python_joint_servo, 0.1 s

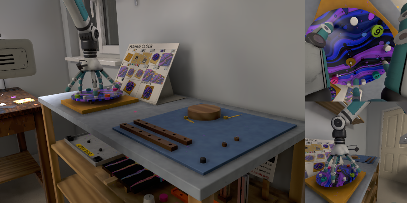R joints -40 52 85 2 44 -33, 513 395 71, -3 0 -100, 30 95 0, 154, tips 0 -85 146, 113 -37 129, 50 68 147, -50 69 147, -111 -36 131. Torso joints 803. Base. Camera 19 -708 295, 59 77 -24, 79 -61 -4
arm.servo_j([-0.706, 0.914, 1.486, 0.034, 0.761, -0.583])
arm.gripper.move(0.154)
arm.move_thumb(0.000, -0.085, 0.146)
arm.move_index(0.113, -0.037, 0.129)
arm.move_middle(0.050, 0.068, 0.147)
arm.move_ring(-0.050, 0.069, 0.147)
arm.move_little(-0.111, -0.036, 0.131)
torso.move(0.803)
base.move(0.000, 0.000, 0.000)

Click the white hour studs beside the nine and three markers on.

arm.servo_j([-0.706, 0.884, 1.505, 0.003, 0.752, -0.690])
arm.move_thumb(0.000, -0.083, 0.148)
arm.move_middle(0.049, 0.070, 0.148)
arm.move_ring(-0.051, 0.071, 0.147)
arm.move_little(-0.113, -0.037, 0.129)
